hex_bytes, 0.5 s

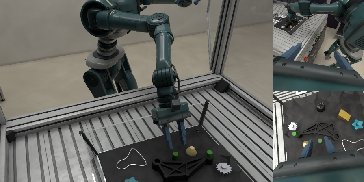R 129 572 559, 20 85 -48, -92 0 -39, 40. L 248 313 1258, -56 58 -59, -62 18 76, 110. Camera 652, 0 56 83, 100 0 0

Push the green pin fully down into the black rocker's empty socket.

76F82092E80E808808B1E800800800800800800000
